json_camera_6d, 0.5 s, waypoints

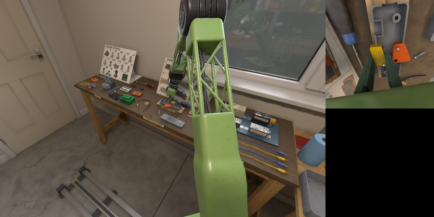R 57 -45 1065, -12 75 65, -41 56 -72, 23. Head -12 38. Camera 652, 0 -79 -61
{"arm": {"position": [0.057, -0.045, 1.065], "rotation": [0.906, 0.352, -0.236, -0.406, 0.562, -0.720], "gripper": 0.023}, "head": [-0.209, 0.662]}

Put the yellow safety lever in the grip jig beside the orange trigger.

{"arm": {"position": [0.057, -0.045, 1.065], "rotation": [0.906, 0.352, -0.236, -0.406, 0.563, -0.720], "gripper": 0.038}, "head": [-0.211, 0.661]}
